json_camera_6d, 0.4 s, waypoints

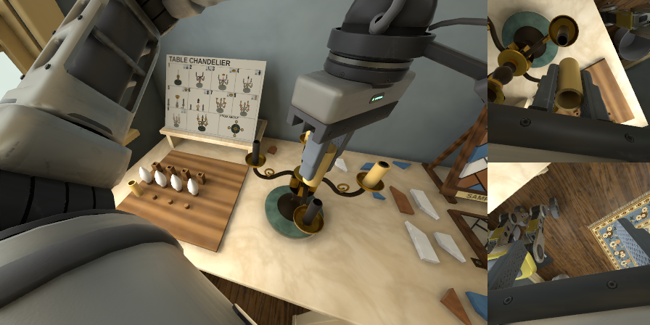R 439 151 -57, 0 72 69, 80 41 -43, 110. L 105 5 232, -1 72 69, -88 32 -35, 25. Base. Head 36 44. Camera 511, 0 -72 -69
{"right": {"position": [0.439, 0.151, -0.057], "rotation": [0.596, -0.555, 0.580, 0.803, 0.411, -0.432], "gripper": 0.110}, "left": {"position": [0.105, 0.005, 0.232], "rotation": [0.478, 0.612, -0.631, -0.879, 0.324, -0.351], "gripper": 0.025}, "base": [0.000, 0.000, 0.000], "head": [0.637, 0.762]}

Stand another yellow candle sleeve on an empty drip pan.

{"right": {"position": [0.438, 0.151, -0.057], "rotation": [0.596, -0.555, 0.580, 0.803, 0.411, -0.431], "gripper": 0.110}, "left": {"position": [0.127, 0.026, 0.238], "rotation": [0.477, 0.609, -0.634, -0.879, 0.327, -0.347], "gripper": 0.020}, "base": [0.000, 0.000, 0.000], "head": [0.636, 0.762]}
